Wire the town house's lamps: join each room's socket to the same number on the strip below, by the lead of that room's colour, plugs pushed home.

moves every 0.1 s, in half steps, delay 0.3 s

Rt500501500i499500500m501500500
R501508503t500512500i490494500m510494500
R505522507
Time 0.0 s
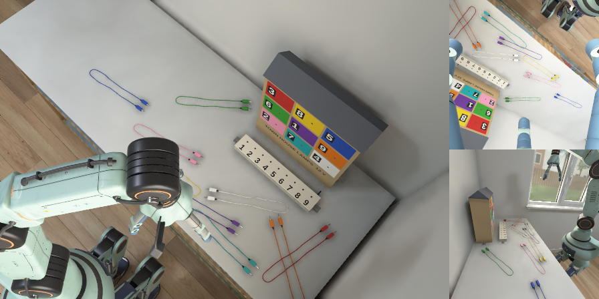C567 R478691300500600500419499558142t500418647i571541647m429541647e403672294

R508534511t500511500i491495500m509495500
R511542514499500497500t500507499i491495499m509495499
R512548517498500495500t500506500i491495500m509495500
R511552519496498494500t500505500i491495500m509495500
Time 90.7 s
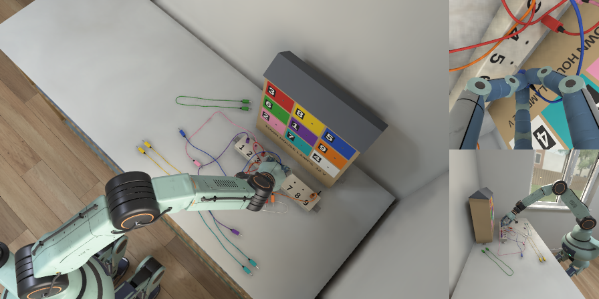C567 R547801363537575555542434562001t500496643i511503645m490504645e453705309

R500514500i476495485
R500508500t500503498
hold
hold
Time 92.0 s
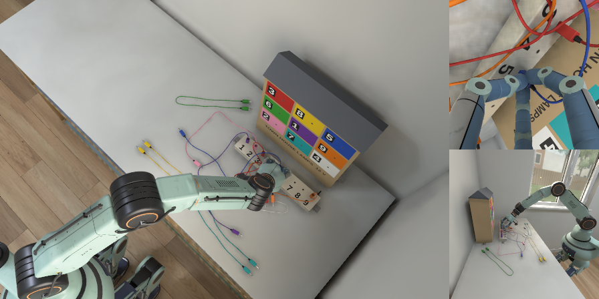C567 R547806363537576554542434563001t500497642i511504645m490504645e456708310

R499500502
R500500500t500507496i480492487
Rm521492487
hold
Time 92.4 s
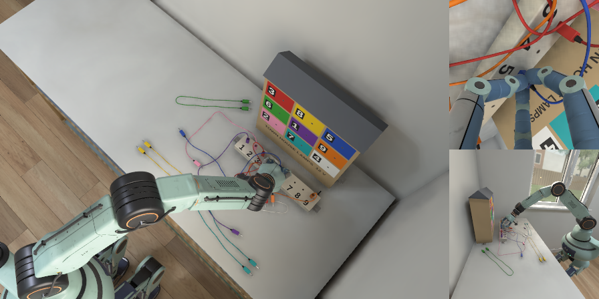C567 R547806363537576554542435563001t500497642i511503645m490503645e455708310

Rt500505497i484494491m516494491
R500500500t500502499i494498497m506498497
R500498500t500499500i501500500m499500500
R500496500t500497500i503502500m497502500
R500494500t500495500i504502500m496502500
R500490500t500489502i505505500m496505500
R500488500t500489504i503504501
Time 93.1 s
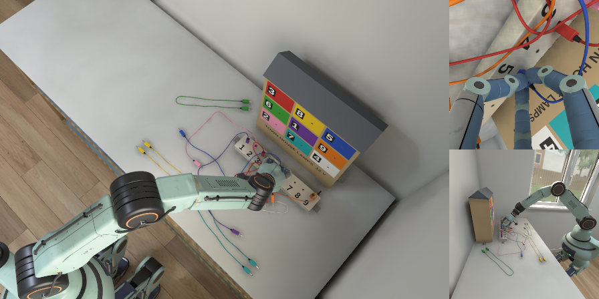C567 R547805363537576554542435563004t500495642i512504646m488504646e455708310

R500490500m498504501
R500496500t500495502i500502501
hold
hold
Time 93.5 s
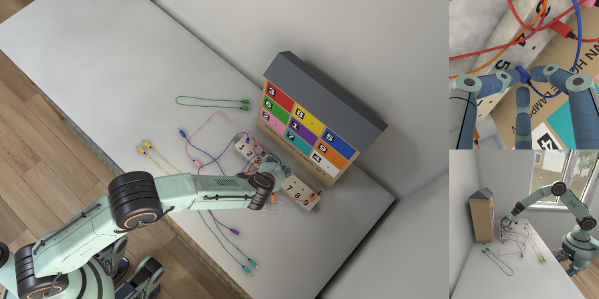C567 R547803363537576554542435563018t500485645i516508646m484508646e455707310

R488474485496496498500
R471450472491490495500
R454444493481480493500
R445450524471470487500
R447464547463462484500
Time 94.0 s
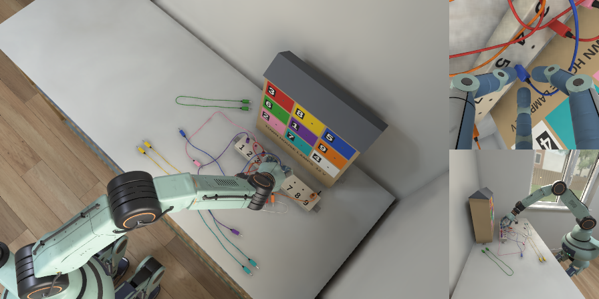C567 R546801362536576554541435564022t500481646i516509647m483509647e453704309

R451480556462460483500
R459488560462462483500
R463492560463462481500
R464494558463460481500
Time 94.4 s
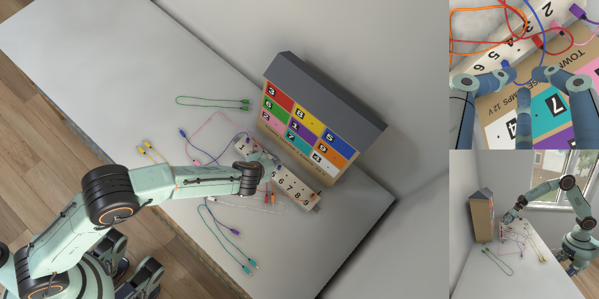C567 R535791365533583545519447582022t500481646i516509647m483509647e443695311

R465496556461460480500
R464500554460460482500
R465500556458458481500
R464502558459458479500
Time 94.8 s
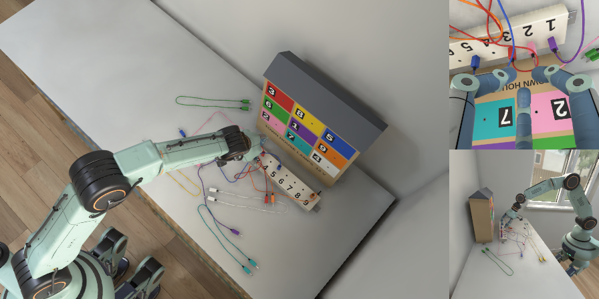C567 R527789377534589531486472595022t500481646i516509647m483509647e438695318

R465504556459458479500
R464504558459456479500
R464506558459458479500
R462508562459458479500
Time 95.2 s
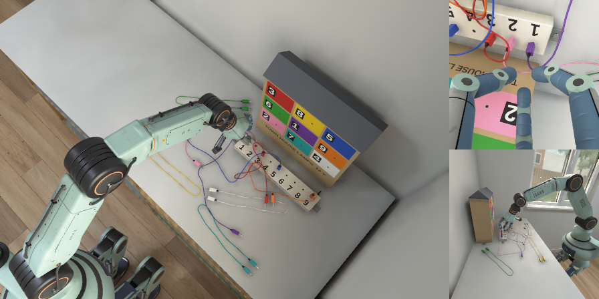C567 R519789389540590514455506589022t500481646i516509647m483509647e434698327

R460512565457456478500
R462516566459458479500
R464522571459458479500
R481536573463460481500
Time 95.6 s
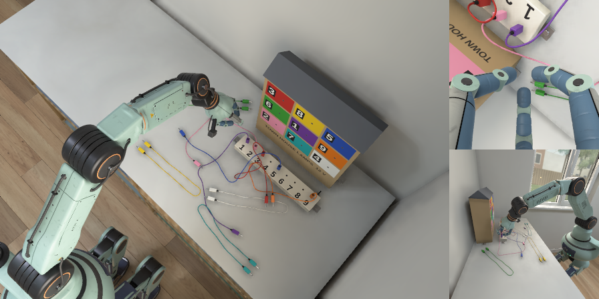C567 R511790402551586501432539562022t500481646i516509647m483509647e430703337

R497548572464464482500
R517550556477476488500
R528546534489488495500
R522526514497494496500
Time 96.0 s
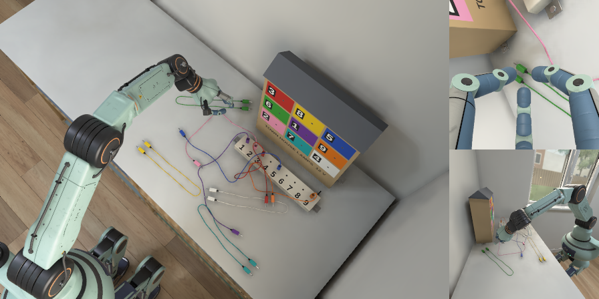C567 R505795417564576495426564523022t500481646i516509647m483509647e426715349

hold
hold
hold
R525522495
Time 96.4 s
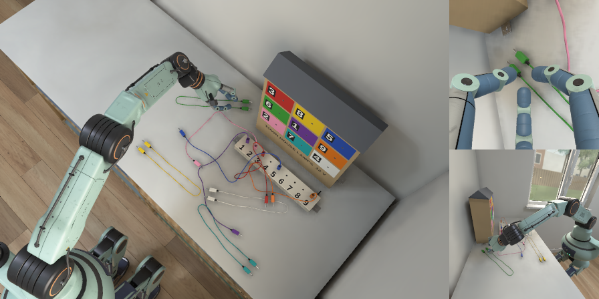C567 R509804426569572494428570506022t500481646i516509647m483509647e428729356

R548540493500498500500
R546542494
R530532497
R523522498
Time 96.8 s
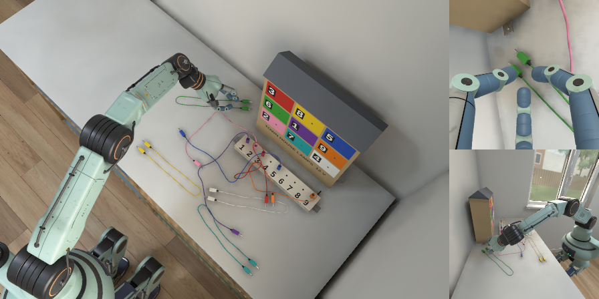C567 R511805425570572495429570506022t500481646i516509647m483509647e429730356

R519514498
R512506499
hold
hold
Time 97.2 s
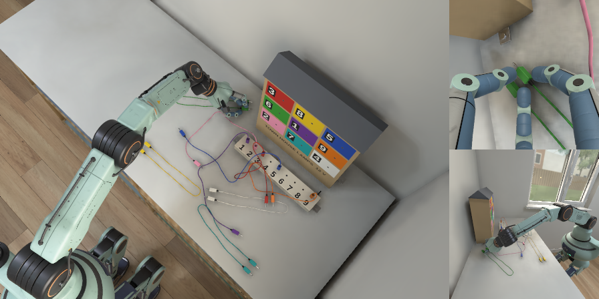C567 R519813424569572495428570505022t500481646i516509647m483509647e433739357

R502510501t500504501i496499501m504499501
R502514501
Rt500504501i496500501m504499501
R503510499t500506500i495500501m505500501
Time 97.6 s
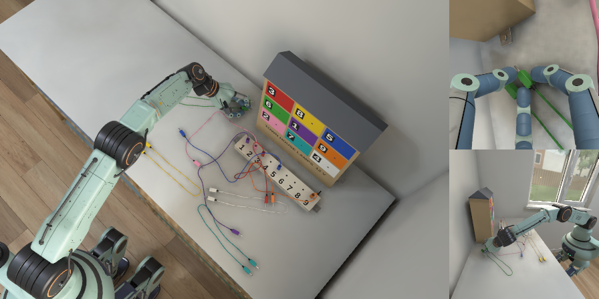C567 R520813424570572495429570505020t500481646i516508646m484509646e434740357

Rt500506499i499503500m501503500
R503506499t500506499
R503496499t500506500
R501480498t500503498i493500498m507500498
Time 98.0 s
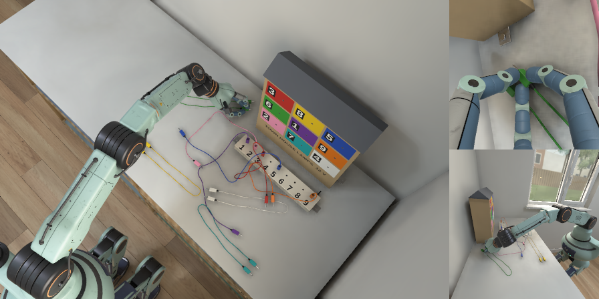C567 R520814425570572495429570505010t500486647i512503646m488504646e434741357

R500452500t500509495i485494493m515493493
R500432500t500513491i478488487m522488487
R498452499t500513492i477489486m523488486
Rt500511493i478490486m522490486
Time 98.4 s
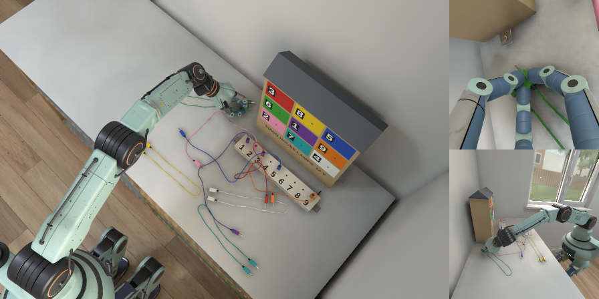C567 R520813424570572495429570505007t500493647i512506646m488506646e434740357

hold
hold
R479478480497500505500
R460458455496502512500
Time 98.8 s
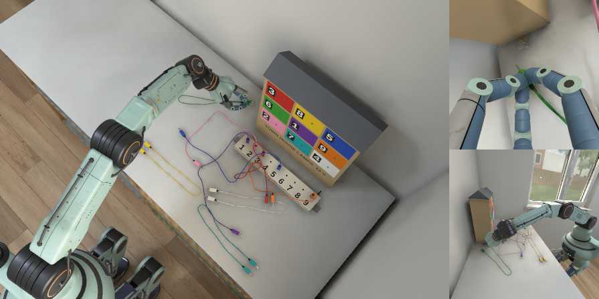C567 R520803424570572495429570505001t500496643i511503646m489503646e433735356

R456448428504510518500
R463452405513518522500
R477460390522526527500
R490470387528532525500
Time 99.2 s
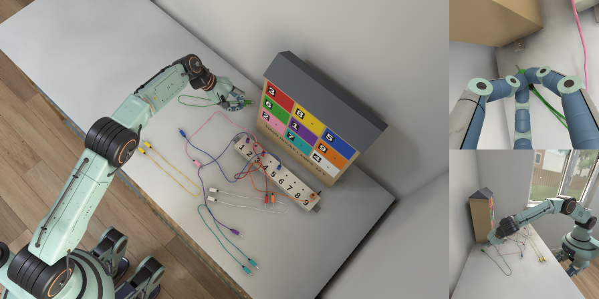C567 R516799420567574494426567504001t500497643i511503646m490503646e431725353

R499476387533538523500
R504480390537542521500
R507482394538544517500
R508484396538548514500
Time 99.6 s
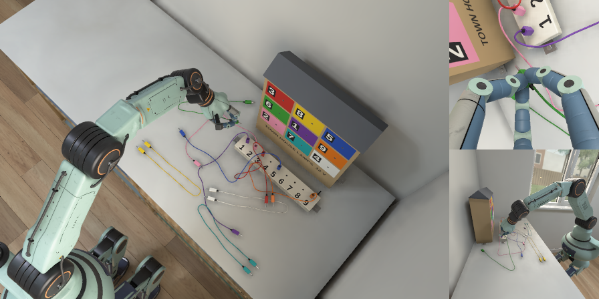C567 R510790398552585496419551528001t500497643i511503646m490503646e429702336

R509486402536550514500
R512486405534552513500
R515486409532554512500
R516486410529556513500t500509494i477491485m523491485
